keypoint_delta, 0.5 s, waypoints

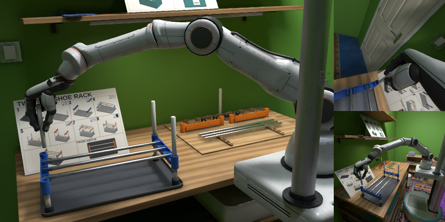R -452 382 1142, -14 99 6, -92 -15 37, 5, tips 21 52 176, 33 78 177, 9 80 178, -15 61 79, -31 59 72. Base. Camera 602, -1 29 96, 100 4 0

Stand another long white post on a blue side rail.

R494512498492498501502499498t500509497i500496499m500495498r500500500l501500500 B500500500
